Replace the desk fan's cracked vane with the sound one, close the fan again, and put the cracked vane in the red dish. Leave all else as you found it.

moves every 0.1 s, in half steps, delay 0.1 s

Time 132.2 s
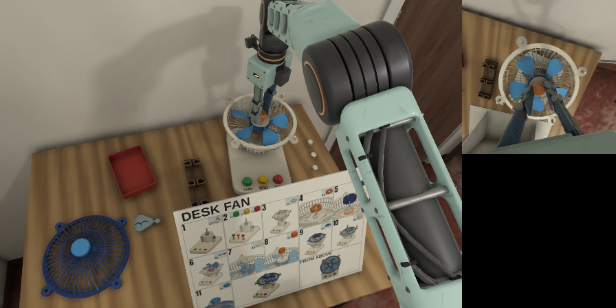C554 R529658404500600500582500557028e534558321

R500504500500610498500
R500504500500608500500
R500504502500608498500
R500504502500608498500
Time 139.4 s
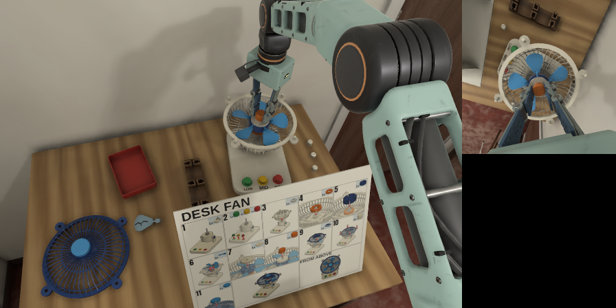C554 R529659404500600500438499578028e544556324

R500504500500608498500e470508495
R500504500500608498500
R500504500500608498500
R500504500500610500500
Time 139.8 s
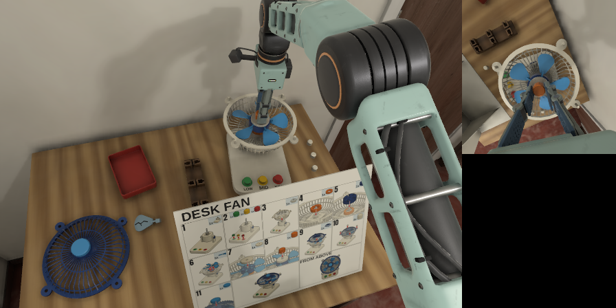C554 R529659404500600501525499597028e539557322

R500504500500606500500
R500504500500610500500
R500504500500608498500e474514499
R500504500500606498500
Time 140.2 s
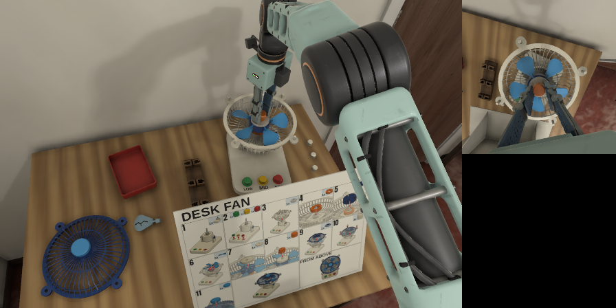C554 R529659404500600500583500556028e534559322

R500504500500606498500
R500504500500608498500
R500504500500610498500
R500504500500608498500e476516495
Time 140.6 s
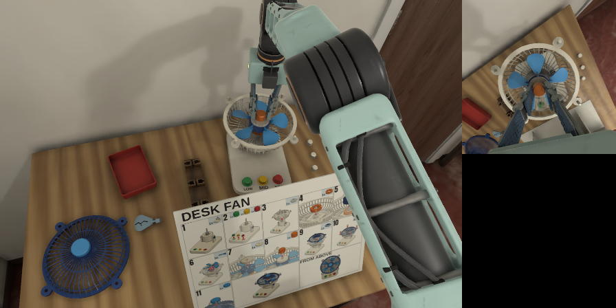C554 R529659404500600500598500478028e531561321

R500504500500606498500
R500504500500608498500
R500504500500610498500
R500504500500606498500
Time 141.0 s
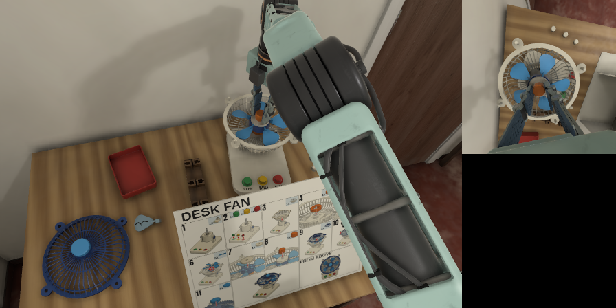C554 R529659404499600500550500413028e527563320

R500504500498606498500
R500504500498610500500e482520497
R500504500500608498500
R500504500500608498500
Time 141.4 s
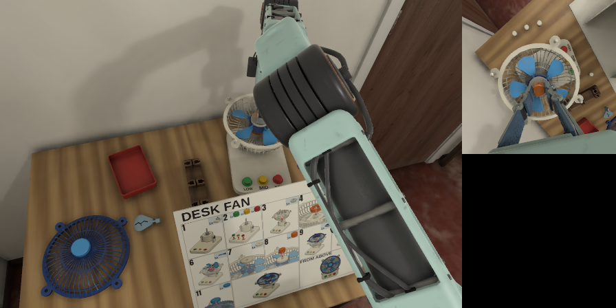C554 R529659404499600500471500404028e523566319

R500504500500608500500
R500504500500608500500
R500504500500606500500
R500504500500594500500
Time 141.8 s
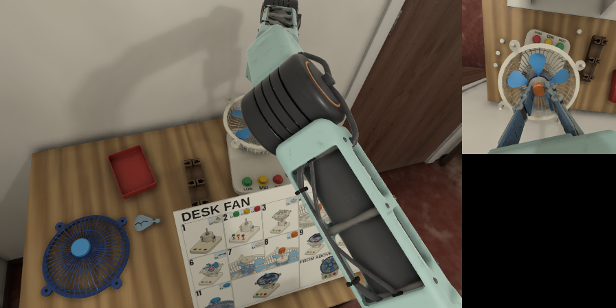C554 R529659404499600500410500456028e521568319

R500504500500576500500e490514500
R500504500500544500500
hold
hold
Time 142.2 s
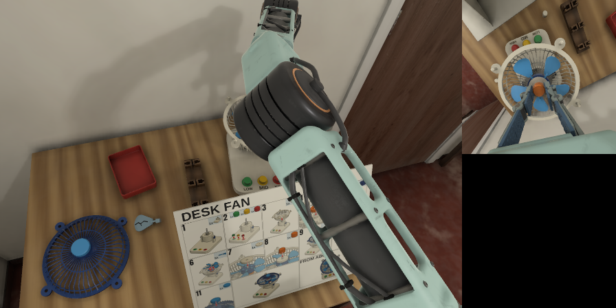C554 R529659404499600500400499500028e520570318

R500504500500500500516
hold
hold
hold
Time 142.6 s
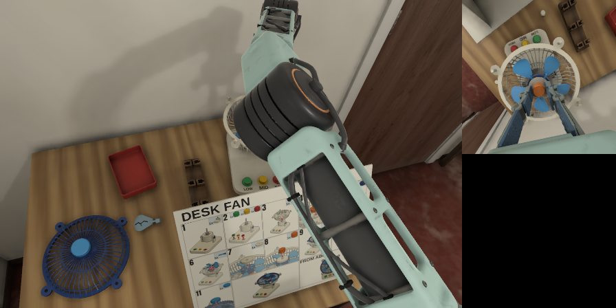C554 R529660404499600500400499501043e519570318

R500500500500494500500
R500500500500468500500
R500498502500438500500
R500498500500414500500
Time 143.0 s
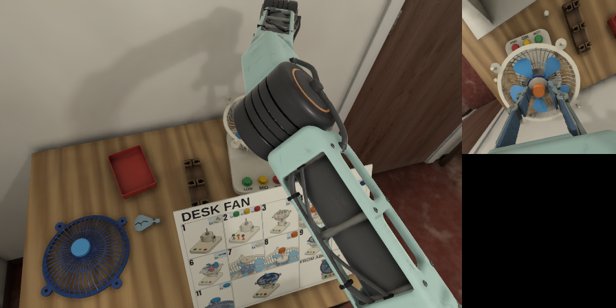C554 R529660404499600500401500484044e520569319

R500500500500398500500e506494502
R500500500500394500500
R500500500500392500500
R500500500500392500500
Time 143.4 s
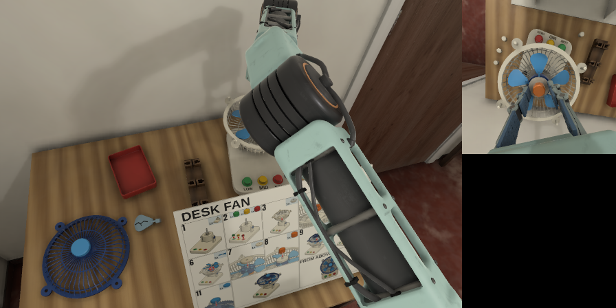C554 R529660404500600500440500420044e523567319

R500500500498394500500
R500500500498394500500
R500500500500392502500
R500500500500394502500e512490502
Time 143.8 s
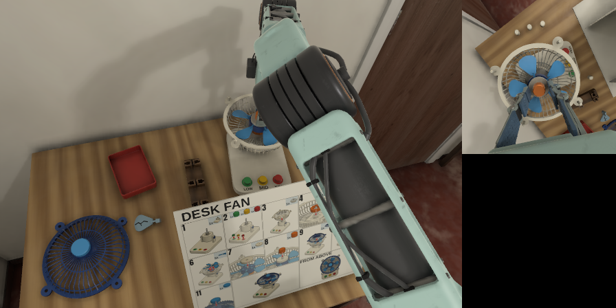C554 R529660404500600500528500404044e526564320

R500498500500394500500
R500500500500390500500
R500500500500394500500
R500500500500394500500
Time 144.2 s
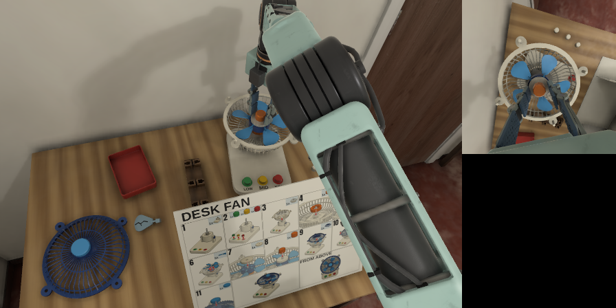C554 R529660404500600500584500446044e529562321

R500500500498392500500
R500500498498392500500e514494504
R500500500500394502500
R500500500500394502500
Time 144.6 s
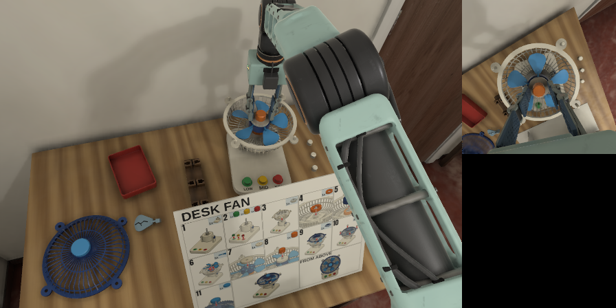C554 R529660404501600500597499524044e533559321

R502500500500392500500
R500500500500392500500
R500500500500394500500
R500500500498394500500e516500505
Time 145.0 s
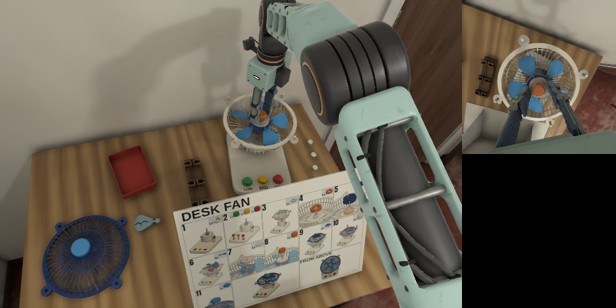C554 R529660404500600501548499588044e538557322

R498500500498392500500
R498500500500394502500
R500498500500392502500
R502498500500394500500
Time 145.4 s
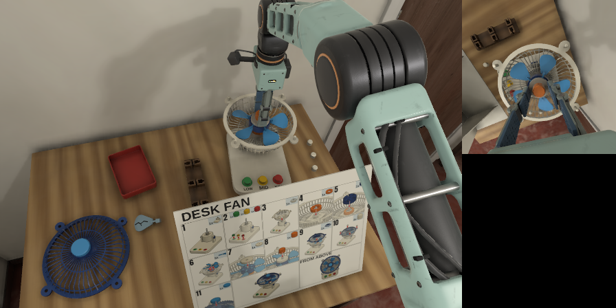C554 R529659404500600500469500595044e543557323

R500500500500392500500
R500502500500392502500
R500500500500394502500e518500505
R500500500500406500500
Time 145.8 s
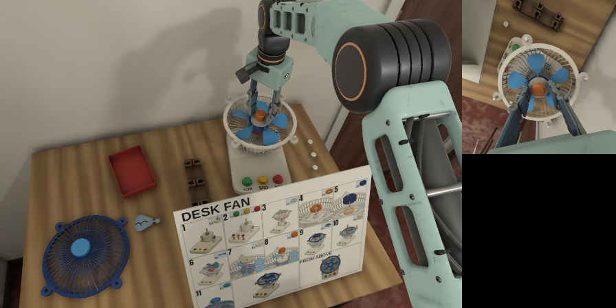C554 R529659404499600500409499542044e548556325

R498500498500422500500
R500500500500456500500
R502500500500486500460
R500500500500498500460
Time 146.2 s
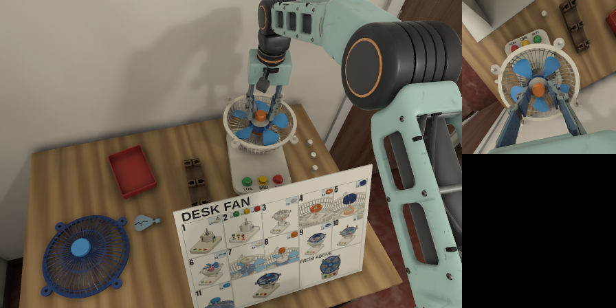C554 R529659404500600500400500497044e549557325

R500500500500502500460
R500500500500502500465
hold
hold
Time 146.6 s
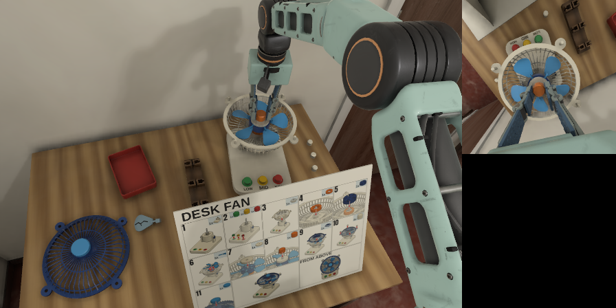C554 R529659404500600500400500497028e549556325

R500500500500506500500
R500502500500532500500
R500504500500562500500
R500504500500586500500
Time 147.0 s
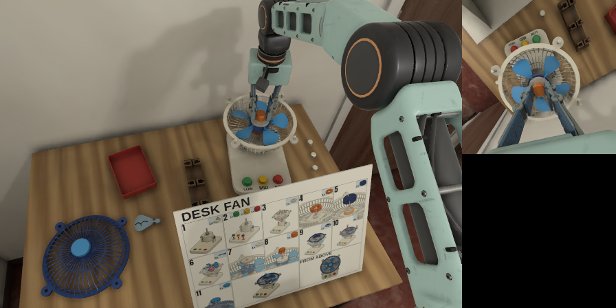C554 R529659404500600500401500514028e548557325

R500504500500600500500
R500504500500606500500
R500504500500608500500
R500504500500610498500e470504493
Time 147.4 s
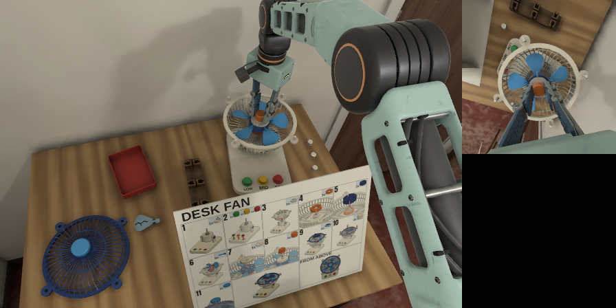C554 R529659404500600500437499578028e544557324

R500504500500608498500
R500504500500610498500
R500504500500608498500
R500504500500606498500
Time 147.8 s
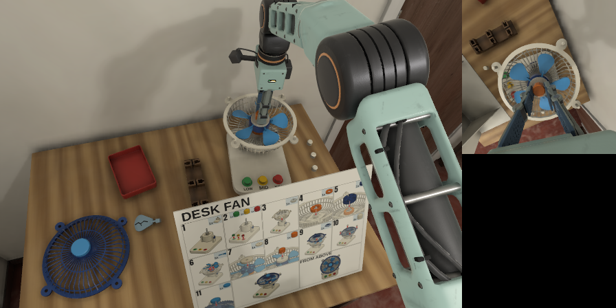C554 R529659404500600500515500599028e539557323

R500504500500608498500
R500504500500608498500e472512495
R500504500500610498500
R500504500500606498500
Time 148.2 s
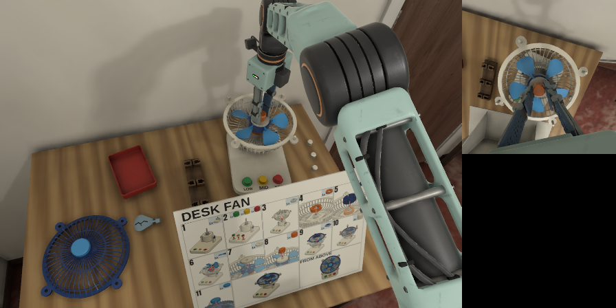C554 R529659404500600500582500557028e534559322

R500504500500608498500
R500504500500608498500
R500504500500610498500
R500504500500608498500e476516495
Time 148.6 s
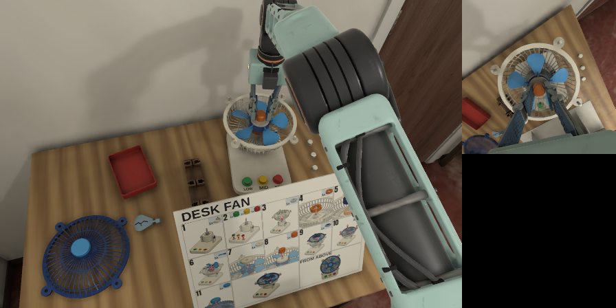C554 R529660404500600500598500479028e531561321

R500504500500608498500
R500504500500606498500
R500504500500608498500
R500504500498608498500
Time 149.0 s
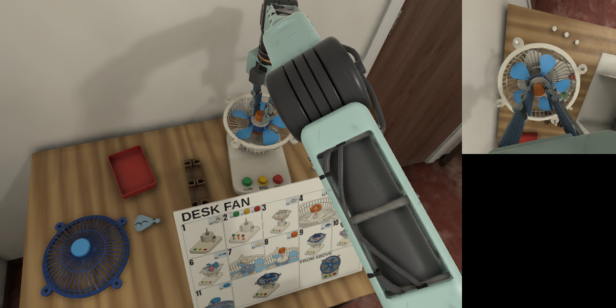C554 R529660404499600500551500414028e527563320

R500504500498608498500
R500504500500608498500e478520497
R500504500500608498500
R500504500498606498500
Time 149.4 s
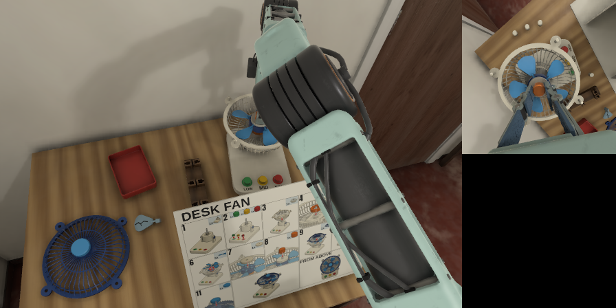C554 R529660404499600500473500404028e523567319

R500504500500608500500
R500504500500610500500
R500504500500608500500
R500504500500596500500
